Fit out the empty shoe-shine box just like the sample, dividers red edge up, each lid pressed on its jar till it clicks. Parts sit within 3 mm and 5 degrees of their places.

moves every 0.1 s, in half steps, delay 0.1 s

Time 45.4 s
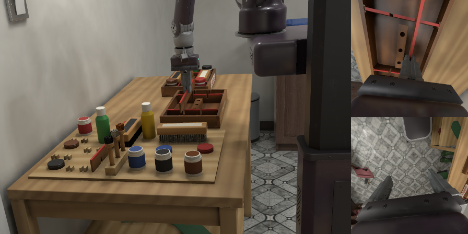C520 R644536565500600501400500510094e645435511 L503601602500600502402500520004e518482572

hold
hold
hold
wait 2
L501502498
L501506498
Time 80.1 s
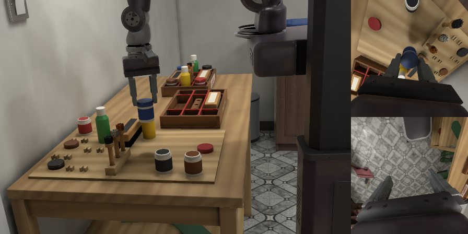C520 R644535565500600501400500510094e645435510 L472582521499600499402499481045e497461516

L524454597
L528470603
L528488606
L526500607
L526510607503502500500
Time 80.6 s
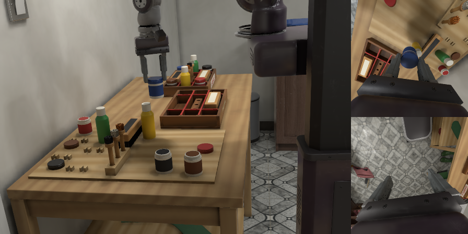C520 R644535565500600501400500510094e645435510 L478574545500600499402500481045e507455531

L525516606502502501500
L526520604
L529520604
L528520606
L528520606
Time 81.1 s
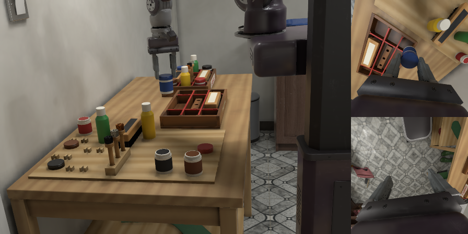C520 R644536565500600501400500510094e645435510 L485579572499600499402499482045e511461549

L528520606503502500500
L528520606
L526520604
L526520604
L526520604
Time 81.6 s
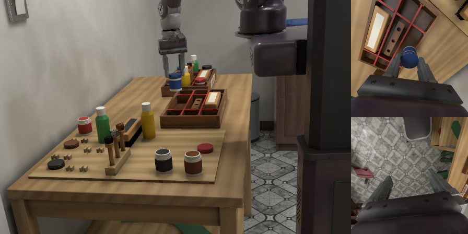C520 R644536565500600501400500510094e645435510 L493585600500600499401500483045e516472565

L526520604
L527522600502502501500
L524524592
L519528569
L513526546
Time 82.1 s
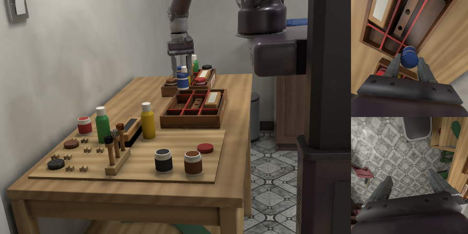C520 R644536566500600501400500510094e645435510 L500592629500600499401499484045e521489579

L506514521
L503502505
hold
hold
hold
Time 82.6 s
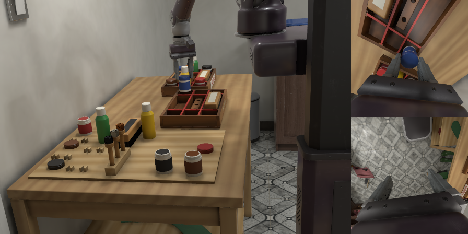C520 R644536565500600501400500510094e645435510 L502595633500600500401500484045e522496582

hold
hold
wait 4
L501496496
hold
hold
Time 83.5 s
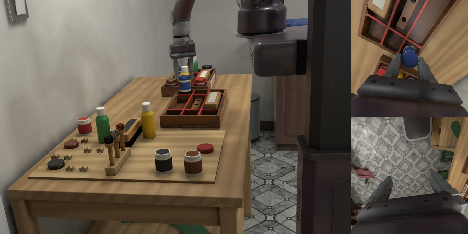C520 R644536565500600501400500510094e645435510 L502595633500600500401500484045e522496582

hold
hold
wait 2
L501518498
L503540500
L503544500
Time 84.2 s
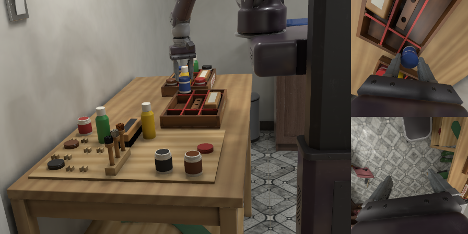C520 R644536565500600501400500510094e645435510 L502598633500600499401500484045e522497582

L501534498
L501524498
L503516497
L503506497
L501500498500500500510
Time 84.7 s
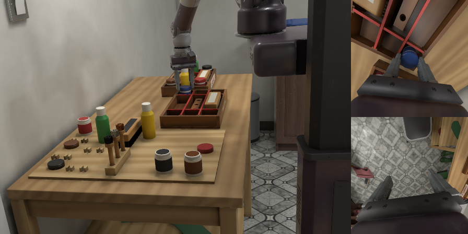C520 R644536565500600501400500510094e645435510 L502606633500600500401500484045e522505583

hold
L501500498
hold
hold
hold
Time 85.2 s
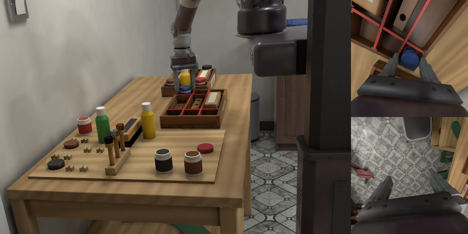C520 R644536566500600501400500510094e645435510 L502606633500600499401500484055e522505583

L497472492502498501505
L490450481503494500500
L476448461503486500500
L462460440502480501500
L449472424503474503500
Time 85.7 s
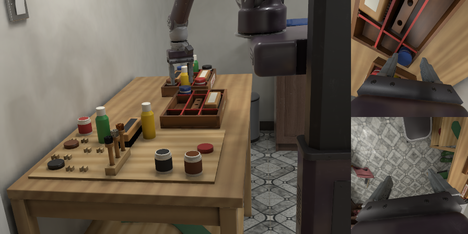C520 R644536565500600501400500510094e645435510 L498598628499600501403500477060e520496580

L441480412506470502500
L439484408506468502500
L439484408503468503500
L438484407503468503500
L438484407505468504500
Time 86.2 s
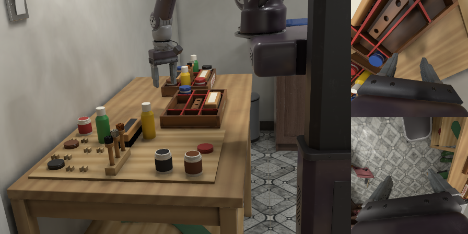C520 R644536565500600501400500510094e645435510 L481594606496600506413500452060e510483568

L436484408503468505500
L439484408503468505500
L439484408503468505500
L438484407503468505500
L436482408503468505500
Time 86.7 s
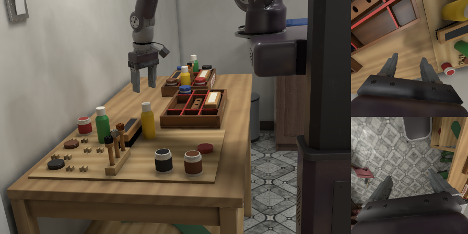C520 R644536565500600501400500510094e645435510 L464590582490599509430500428060e500476554

L438484407502468504500
L438484407500466503500
L438486407499466502500
L436486405499468502500
L436488405500468500500
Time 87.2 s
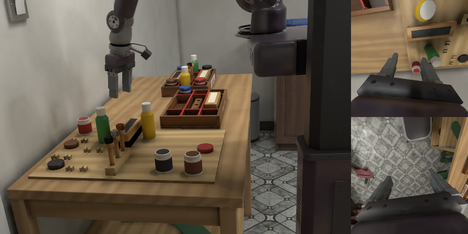C520 R644536565500600501400500510094e645435510 L447586558486599507454500411060e492473538

L438492407500468500500
L438496407499468502500
L438502407499468502500
L438510407500468500500
L439528411500468500500
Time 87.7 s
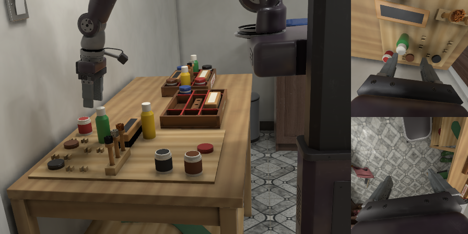C520 R644535565500600501400500510094e645435510 L429586534485599504482501402060e485477524

L443544416499470502500
L447554420497472503500
L450560423497474503500
L451560426497474503500
L455558430499476502500
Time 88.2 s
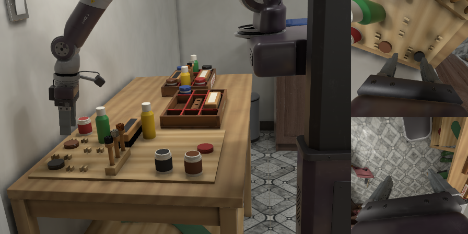C520 R644535565500600501400500510094e645435510 L414599513485599499508500400060e476494513

L465546443499480502500
L476532461500486503500
L487516481
L497504495499498502500
hold
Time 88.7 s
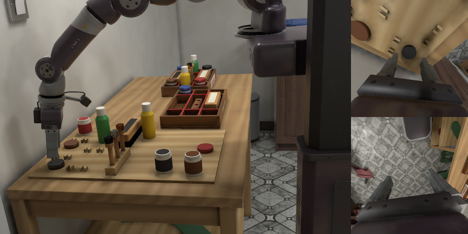C520 R644535565500600501400500510094e645435510 L407608502485599498520501402060e472511506

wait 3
L502498501
hold
hold
L502498501
hold
hold
L500522503500500503500
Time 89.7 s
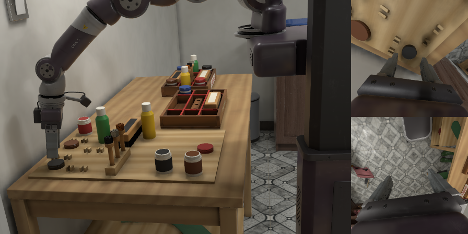C520 R644535565500600501400500510094e645435510 L407608502485599497520500402060e472512506

L502544504
L502546504
L502532501
L503518500
hold
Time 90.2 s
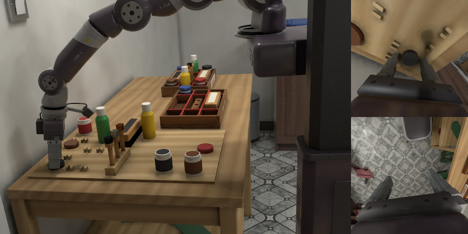C520 R644535565500600501400500510094e645435510 L406616503484599497520500402060e472520507

hold
L502496501502500501460
L502498501502500501460
L503498500500500500460
L503498500500500500490
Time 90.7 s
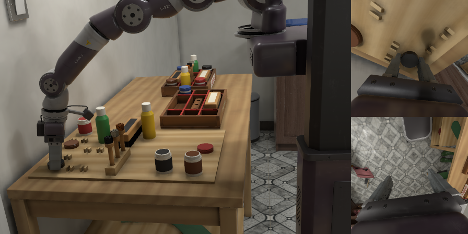C520 R644535565500600501400500510094e645435510 L406618503484599498520501402046e473521506

L502498501500500500490
L502498501500500500490
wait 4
L513470498
L526442494500498500500
L550426488500496500500
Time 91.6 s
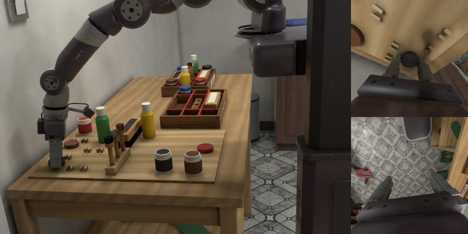C520 R644535565500600501400500510094e645435510 L408614503483599498520501402045e473518506

L574428485501496498500
L587430482501496498500
Re500502500 L589434482503494497500e531394485
L592438482503494497500
L592442482501494498500
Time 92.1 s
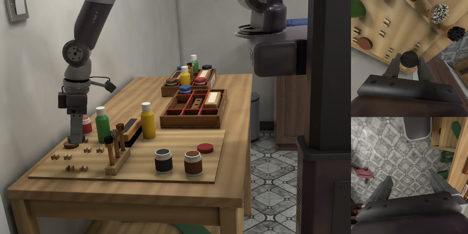C520 R644535565500600501400500510094e645436510 L427596498482598498525503403045e479488503

L598452479500494497500
L603464478500494497500
L606482478500494497500
L607498476498494496500
L607516476498494496500
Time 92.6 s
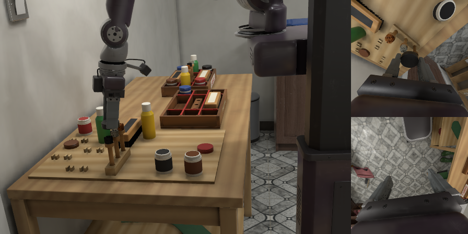C520 R644535565500600501400500510094e645436510 L453588491483599497530503405045e491469499

Re500502500 L605528477500494497500e509500471
L599536480498494499500e503512466
L589536479498494499500e504522464
Re500496503 L572530483e502524470
L552520489498498499500
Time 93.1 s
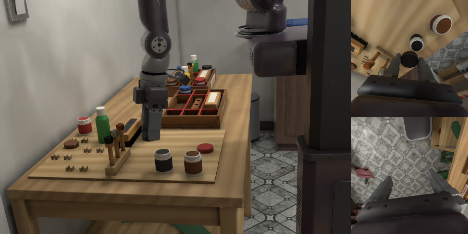C520 R644535565500600501400500510094e645436510 L476595486484599495535501406045e494470491

L528510495498498499500
hold
hold
hold
hold
hold
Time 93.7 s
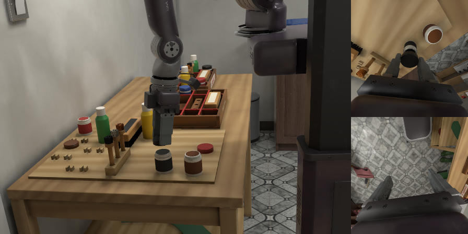C520 R644535565500600501400500510094e645435511 L482598484485599494536500407045e494472488

hold
L501520498
L501538498
L500536500
L500524500
L504518501
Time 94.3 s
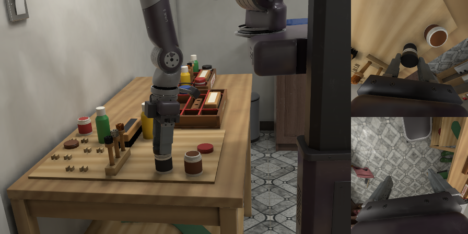C520 R644535565500600501400500510094e645435511 L482604484485599494536500407045e491478487

L504516501
L502512501
L502510501
hold
hold
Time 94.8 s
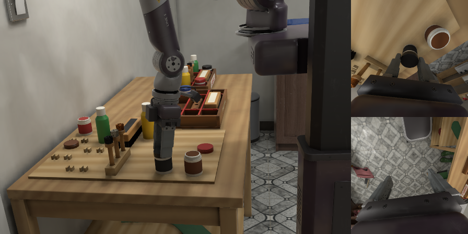C520 R644536565500600501400500510094e645435511 L482607484485599494536500407045e490481486

hold
hold
L505484507501502498500
L508460518501506498500
L511452539500514500500
L520460562500522500500
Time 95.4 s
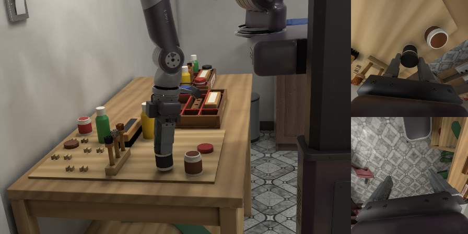C520 R644535565500600501400500510094e645435510 L483605485485599495535500406045e492477488

L528472584500530500500
L533480600502534501500
L536486605503536500500
L535486607503538500500
L538486606504538498500
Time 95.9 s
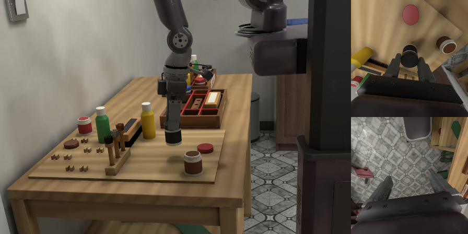C520 R644535565500600501400500510094e645435510 L490596507484599498508500400045e493470508

L536486605506538500500
L536486605506538500500
L536486605506538500500
L536486605505538497500
L535486607505538497500
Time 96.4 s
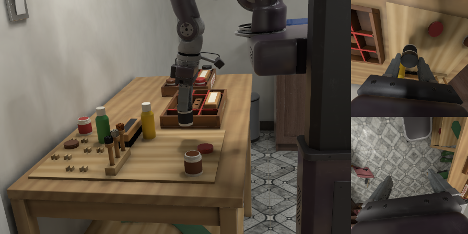C520 R644535565500600501400500510094e645435510 L500593535485599506474502403045e501467535

L535486607504538498500
L535486604503540500500
L535486604501538498500
L536486605503538497500
L535488607501538498500
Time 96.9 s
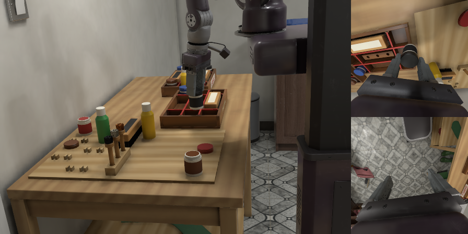C520 R644536565500600501400500510094e645435510 L508590560489599511446503416045e518464554

L533492605503538500500
L535494607502538501500
L536496605502538501500
L536498605500538503500
L538498606500538503500
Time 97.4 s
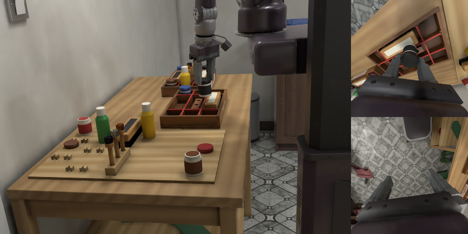C520 R644536565500600501400500510094e645435510 L518588588494599514421504439045e529465564

L539496608500538503500
L536500605500538503500
L533508597502534501500
L528518584503530503500
L519526561503522503500
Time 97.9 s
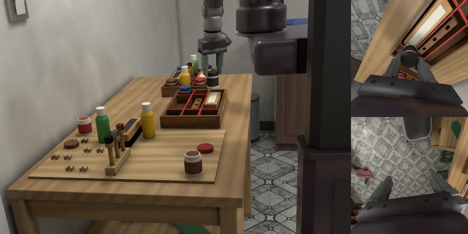C520 R644536566500600501400500510094e645435510 L529590618497599514404501472045e538473575

L513530537502514501500
L507518517
hold
L501498498
hold
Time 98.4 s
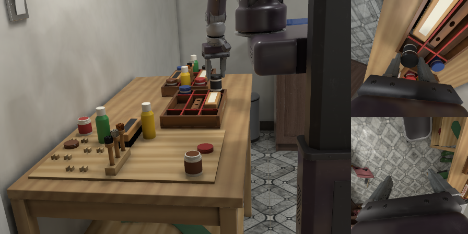C520 R644536566500600501400500510094e645435510 L532595627497599515401500483045e540481580

hold
hold
hold
L500496497
hold
hold
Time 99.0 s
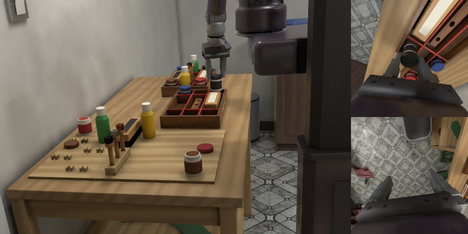C520 R644536565500600501400500510094e645435510 L532595627497599515401500483045e540481580

hold
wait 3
L500520497
L501540498
L501544498
L500534500
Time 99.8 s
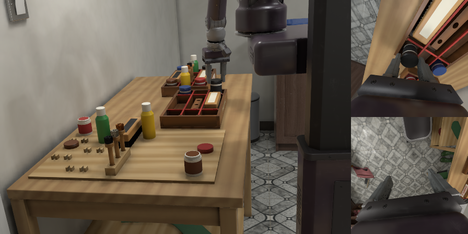C520 R644536565500600501400500510094e645435510 L532601627497599515401500483045e539484581

L500524497
L500516497
hold
L501502498500500500510
hold
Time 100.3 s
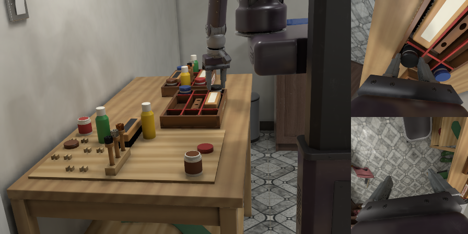C520 R644536565500600501400500510094e645435510 L532606627497599516401500483045e539490583

hold
hold
hold
L501496496
hold
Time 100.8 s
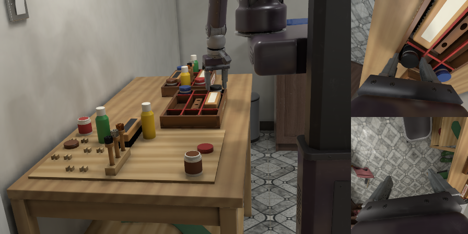C520 R644536565500600501400500510094e645435510 L532606627497599515401500483055e539490583

hold
hold
L492474493500496500505
L483450486500492500500
L467448474501482498500
L452464461501472498500
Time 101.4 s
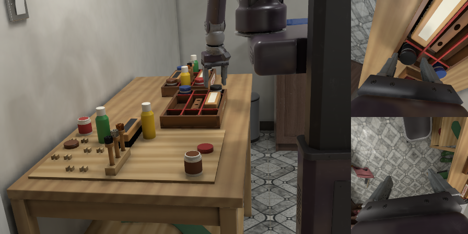C520 R644536566500600501400500510094e645435510 L530601626497599515402500480060e538485581

L440478453500466497500
L435486450500462497500
L434488448500460497500
L432488447501460498500
L434490445501462498500
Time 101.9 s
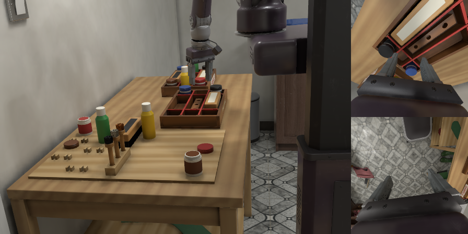C520 R644536565500600501400500510094e645435510 L514595615495599515413503451060e528478575

L432488447501462498500
L432488447500462497500
L432490447498460499500
L434490445500460500500
L434488445501462498500
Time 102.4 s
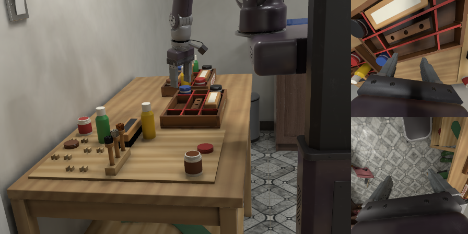C520 R644536565500600501400500510094e645435511 L496593601492599514435505424060e517474567

L432488447501462498500
L432490447500462500500
L434490448500462500500
L434488448501460498500
L432488447501460498500
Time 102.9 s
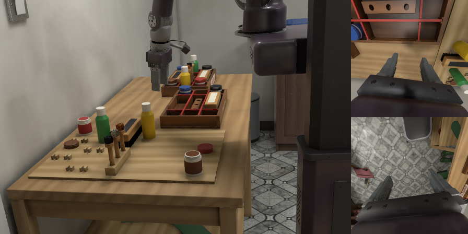C520 R644536565500600501400500510094e645435511 L477591588490599512465507406060e506473557

L434488445500462500500
L434488445500462500500
L434488448500462500500
L434490448501462498500
L434488448501462498500
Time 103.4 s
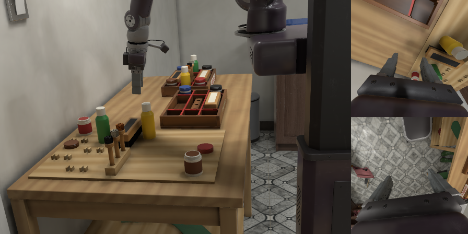C520 R644536565500600501400500510094e645435511 L459588575488599509501509400060e497473548

L434488448501460498500
L434488448502460501500
L435490447502462501500
L437490448500462500500
L437492448499462502500
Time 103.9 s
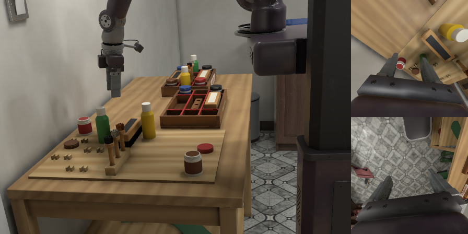C520 R644536565500600501400500510094e645435511 L441586561487599506536511407060e489476539

L437494448496464502500
L437500448492464503500
L438512449488464505500
L441538452489464506500
L443560453489466506500
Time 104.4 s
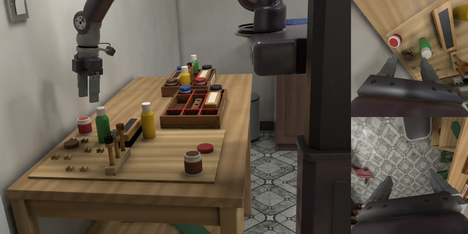C520 R644535565500600501400500510094e645435511 L423586548486599497565507424060e482484533

L449578458489470506500
L456582462492472506500
L467568471493480505500
L477546480495486506500
L488524490
